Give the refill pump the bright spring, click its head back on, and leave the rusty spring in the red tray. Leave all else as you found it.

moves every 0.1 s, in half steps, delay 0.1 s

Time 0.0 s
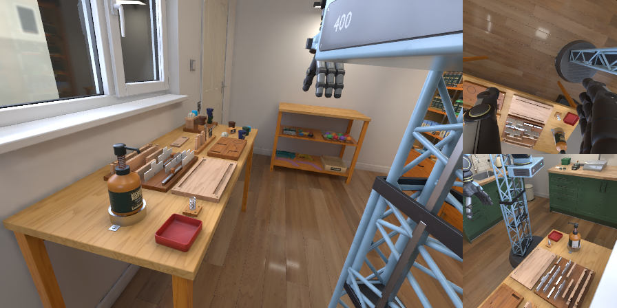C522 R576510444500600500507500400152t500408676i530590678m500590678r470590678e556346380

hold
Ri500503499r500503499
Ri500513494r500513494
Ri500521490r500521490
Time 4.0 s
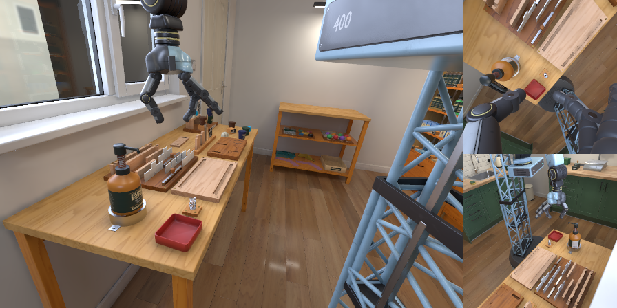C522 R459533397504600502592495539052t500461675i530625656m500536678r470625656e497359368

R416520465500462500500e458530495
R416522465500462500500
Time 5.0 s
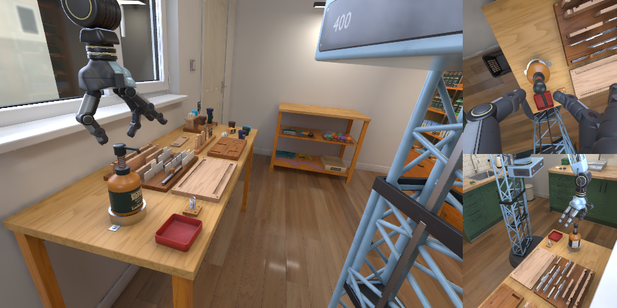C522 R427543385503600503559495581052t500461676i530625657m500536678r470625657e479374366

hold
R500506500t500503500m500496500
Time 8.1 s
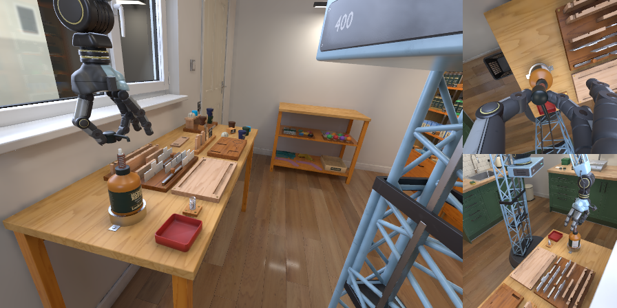C522 R419546386503600503559496581020t500476675i530595676m500519677r470595676e476378367

R407566510e444590508
R422586508e444598508
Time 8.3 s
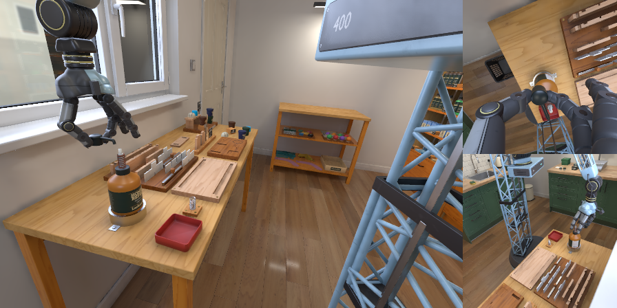C522 R409550387504600503559495581020t500476675i530595677m500519677r470595677e472384368

R442602506e448604508
R455610505e452606506
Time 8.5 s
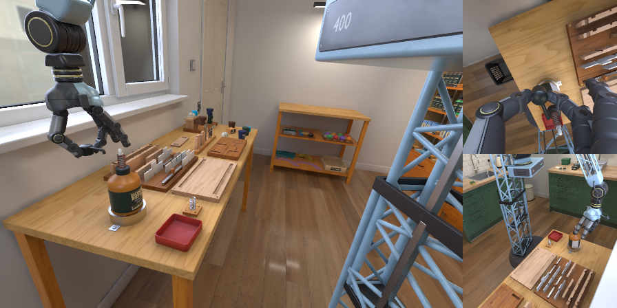C522 R401560388504600503559495581020t500476675i530595677m500519677r470595677e466394369

R466616505e457606502
R477618502e464606501
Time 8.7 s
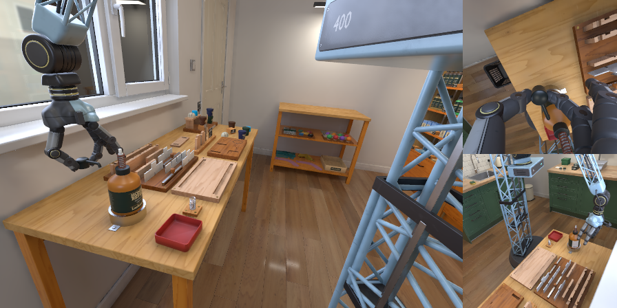C522 R396574388504600503559495581020t500476675i530595677m500519677r470595677e459411370

R485618502e468606499
R493618500e475604499
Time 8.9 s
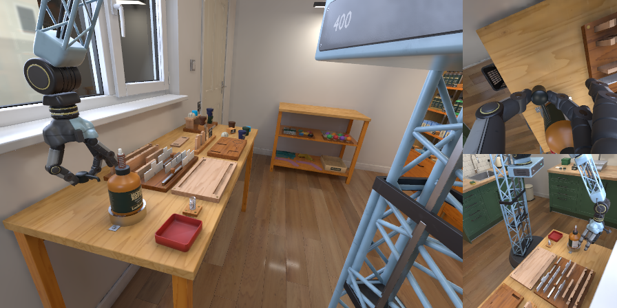C522 R394583388504600503559495581020t500476675i530595677m500519677r470595677e457417370

R496602500e484588499
R500582500e489570498
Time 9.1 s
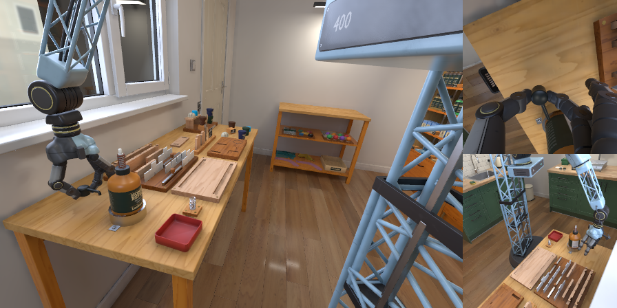C522 R394595388504600503559495581020t500476675i530595677m500519677r470595677e454428370

R502554501e492548497
R503536499e497530498
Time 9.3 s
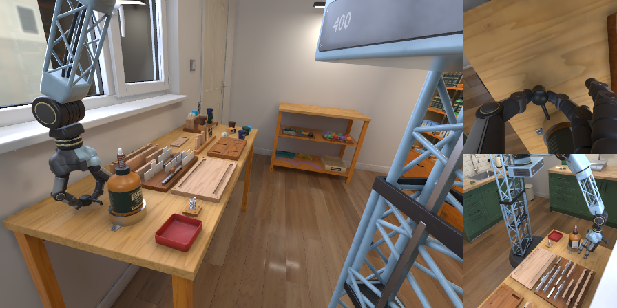C522 R393602389504600503559495581020t500476675i530595677m500519677r470595677e453436370

R500518500e495518497
R500506500e500504500
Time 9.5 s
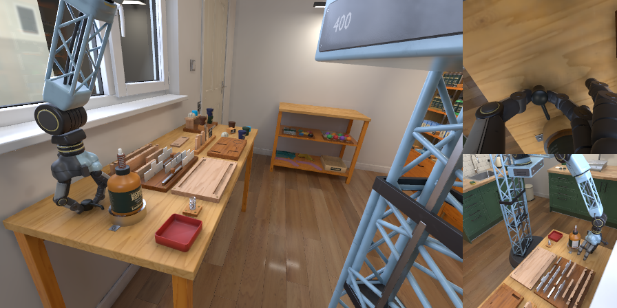C522 R394605389503600503559496581020t500476674i530595677m500519677r470595677e453440370

hold
hold
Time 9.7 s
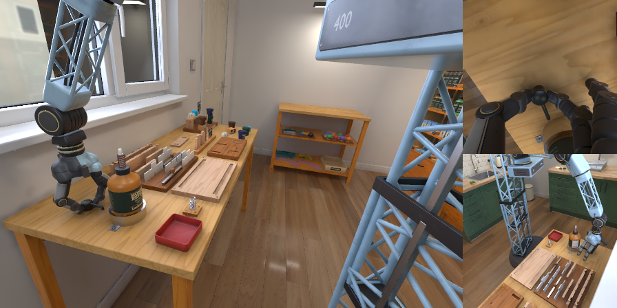C522 R394606389503600503559496581020t500476674i530595677m500519677r470595677e453440370

Rt500527488m500457475
R500504500t500514495m500477490
Rt500499500m500499500
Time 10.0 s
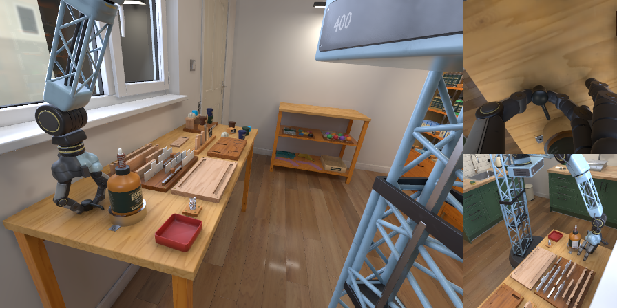C522 R394606389503600503559496581020t500476674i530595677m500519677r470595677e453440370

Rm500500501
Rt500499500m500499500
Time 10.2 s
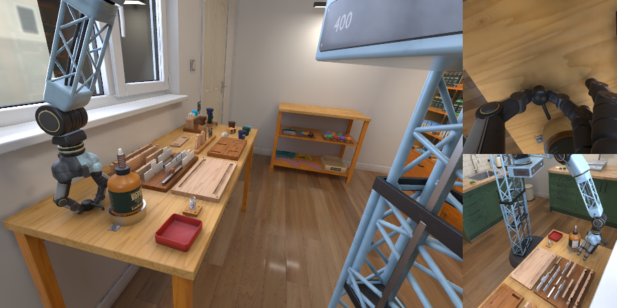C522 R394606389503600503559496581023t500476674i530595677m500521678r470595677e453440370

Rt500498500m500499499
Rt500498500
R501504498t500493501i500504498m500504499r500504498
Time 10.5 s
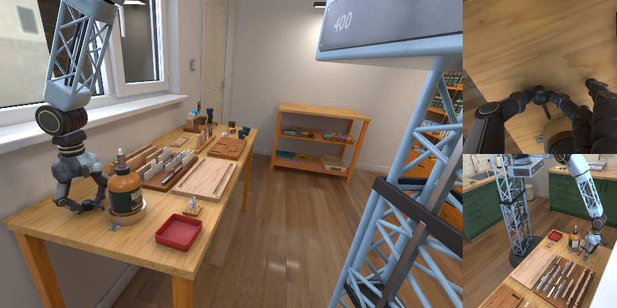C522 R393606389503600503559496581025t500475674i530595677m500523678r470595677e453440370

R501502498t500488502i500516491m500509499r500516491
R501486498t500485502i500523486m500511499r500523486
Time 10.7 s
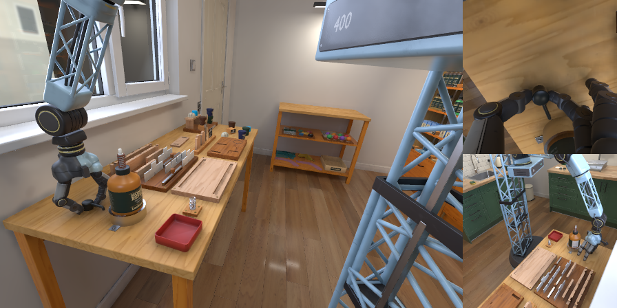C522 R394606389503600503559496581027t500474674i530596676m500524678r470596676e453440370

R501466498t500488502i500518489m500504500r500518489
R503438499t500495501i500515489r500515489
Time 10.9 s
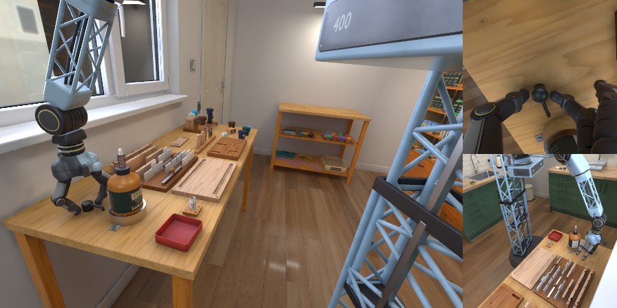C522 R394604389503600503559496581043t500465675i530611667m500531677r470611667e453439370

R507420500t500503501i500509493r500509493
R517404499t500505500i500507494r500507494e518408502
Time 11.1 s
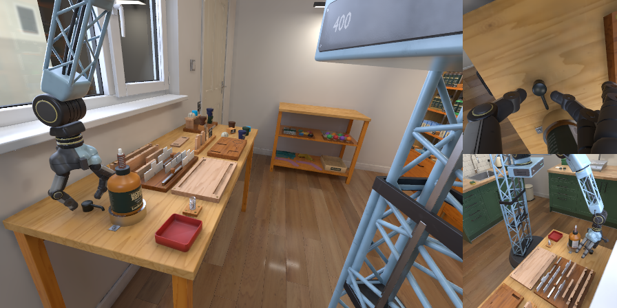C522 R394595388502600504559496581045t500462676i530620661m500530678r470620661e454429369

R530398497t500506500e527396502
R541394495i500502498r500502498e532392501
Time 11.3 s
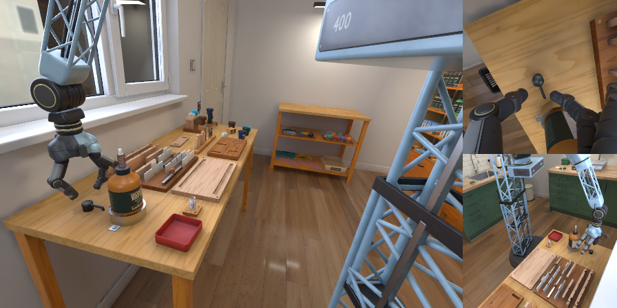C522 R396587388502600504559496581042t500465676i530623659m500530678r470623659e455424370

R551398494e538394500
R556402492i500501499r500501499e542396497
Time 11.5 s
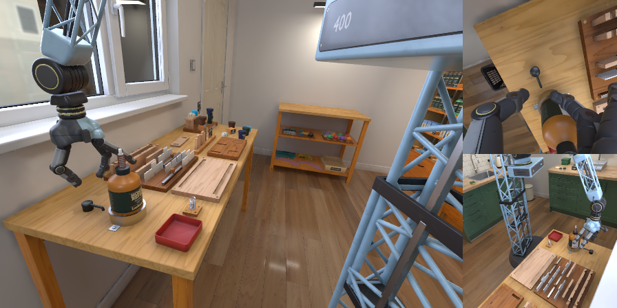C522 R401577388502600504559496581039t500467676i530624658m500530678r470624658e458413369

R561406493e546400498
R566410492e551402497
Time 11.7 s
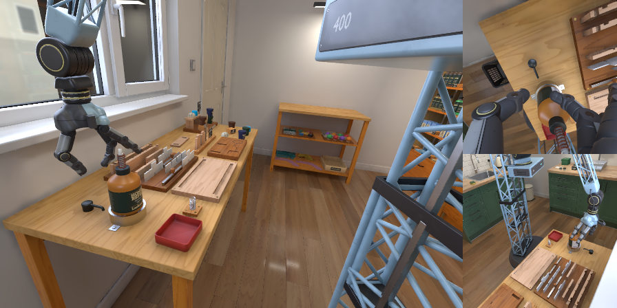C522 R406567387502600504559496581039t500468676i530624657m500530678r470624657e462402369

R572416490e554408496
R575428490e551418494
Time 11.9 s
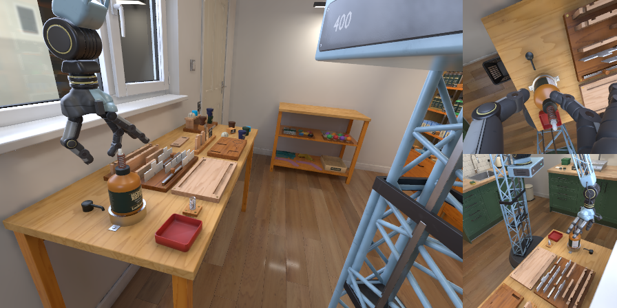C522 R415556386502600504559496581038t500468676i530624657m500530678r470624657e470387368

R571446492e545434495
R555478494e526466500
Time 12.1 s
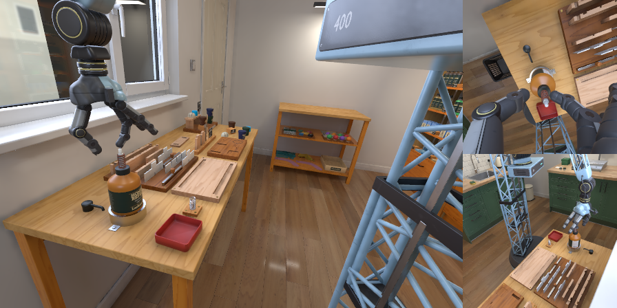C522 R423550385502600504559496581038t500468676i530624657m500530678r470624657e475379367

R533506497e508494503
R513514498e498506503
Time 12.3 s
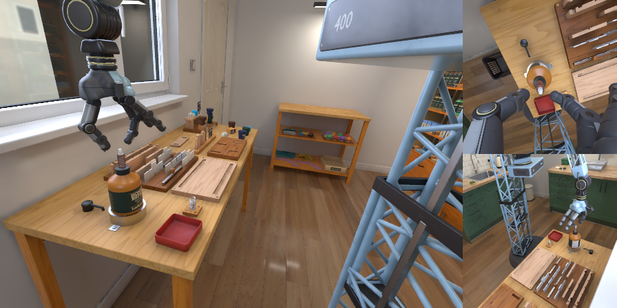C522 R427550385502600504559496581038t500468676i530624657m500530678r470624657e476378367

R506508499e498506503
Re499502502
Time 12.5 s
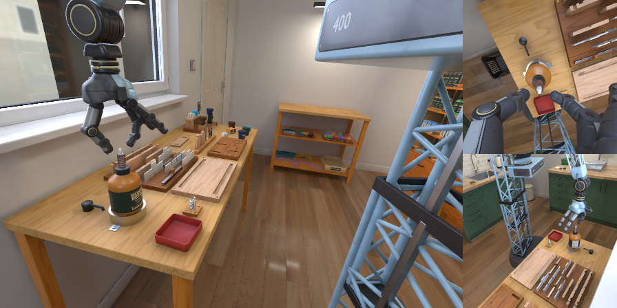C522 R427551385503600503559496581038t500468676i530624657m500530678r470624657e476378367

hold
R498502499t500502500m500499500
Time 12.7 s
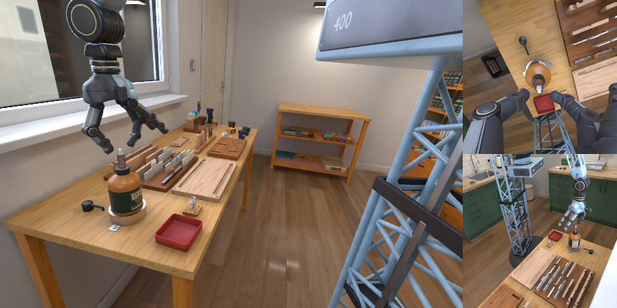C522 R427550385503600503559496581038t500468676i530624657m500530678r470624657e476378367

R500512500t500505500m500496500
R502522501
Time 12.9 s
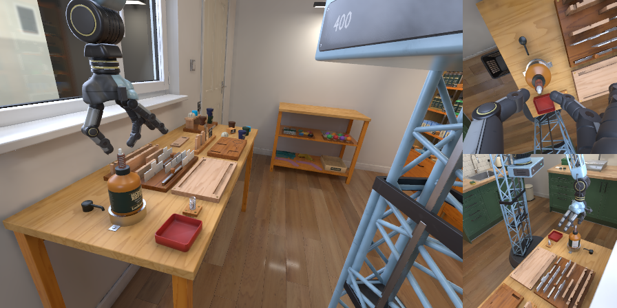C522 R427551384503600503559496581037t500469676i530624657m500529678r470624657e475379367

R502530501t500505500m500496500
R499532502t500505500m500496500
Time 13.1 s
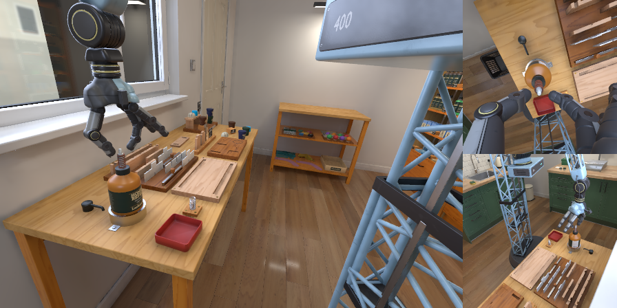C522 R427554385503600503559496581031t500473676i530624657m500526678r470624657e474381368

R500532500t500505500m500496500
R500528500t500505500m500496500
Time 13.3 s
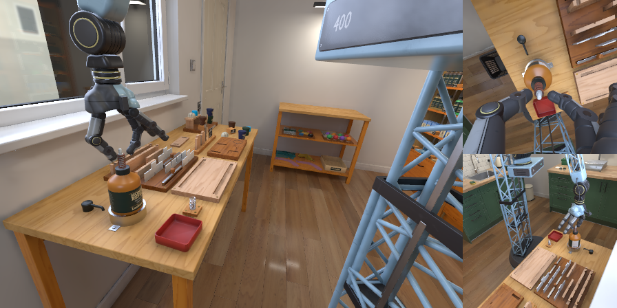C522 R427558385503600503559496581026t500475676i530624657m500524678r470624657e472384368

R500518500t500505500m500496500
Rt500505500m500496500
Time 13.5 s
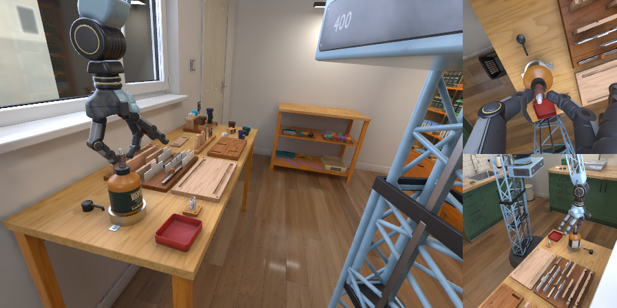C522 R427560385503600503559495581022t500477676i530624657m500522678r470624657e471385368

Rt500502500m500496500
Rt500499500m500496501
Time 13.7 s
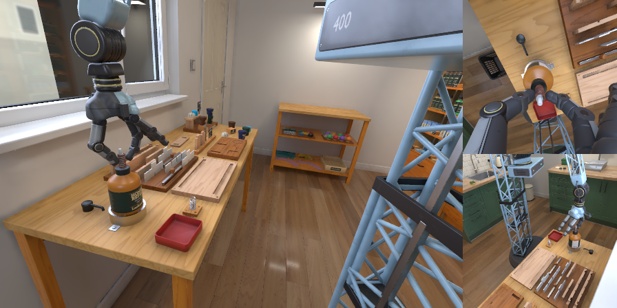C522 R427560385503600503559496581018t500479676i530624657m500520678r470624657e471386368

Rt500501499m500500501
Rt500506498i500498502m500494498r500498502
Rt500511496i500493506m500488494r500493506
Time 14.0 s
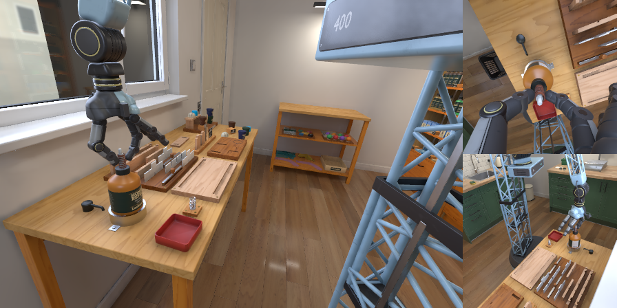C522 R427560385503600503559495581018t500478676i530624657m500519679r470624657e471386368

Rt500513496m500484493
R500496500i500492506r500492506
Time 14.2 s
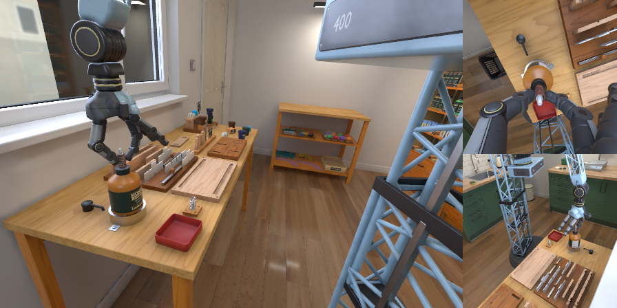C522 R427560385503600503559495581015t500480676i530623659m500518678r470623659e471386368

R500480500t500512496i500492506m500485494r500492506e512484500
R500458500i500492506r500492506e522468499
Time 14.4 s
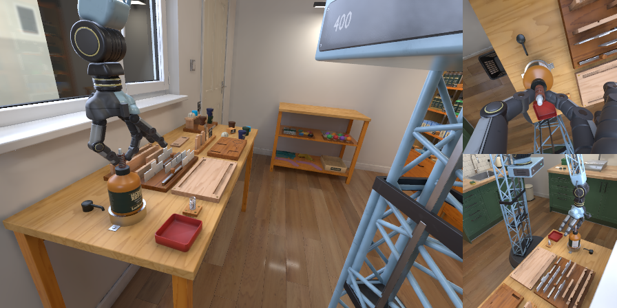C522 R427560385503600503559496581014t500480676i530618663m500518677r470618663e471386368

R502438501i500492505r500492505e531454496
R503430502i500492505r500492505e534448490
